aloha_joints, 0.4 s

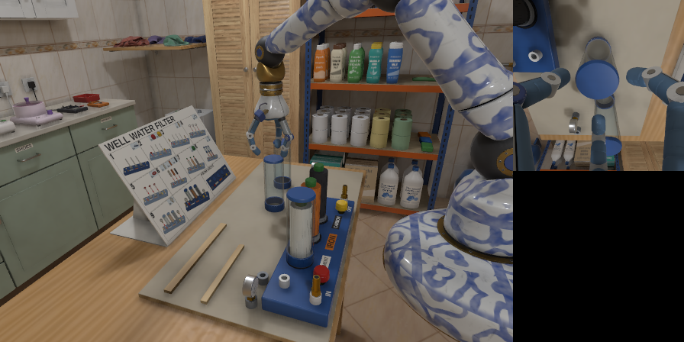R joints 7 32 -18 87 11 63 2, 537 -169 998, -1 0 -100, 87 -49 -1, 68, tips 0 -42 146, 36 21 147, -36 21 147. Torso joints 541. Base. Camera 259 619 1308, 35 -84 -41, -93 -37 -4
[0.117, 0.564, -0.319, 1.518, 0.187, 1.098, 0.032, 0.48, 0.000, -0.042, 0.146, 0.036, 0.021, 0.147, -0.036, 0.021, 0.147, 0.541, 0.000, 0.000, 0.000]

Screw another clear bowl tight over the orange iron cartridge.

[0.126, 0.589, -0.310, 1.566, 0.204, 1.019, 0.022, 0.48, 0.000, -0.042, 0.146, 0.037, 0.021, 0.147, -0.037, 0.021, 0.147, 0.541, 0.000, 0.000, 0.000]
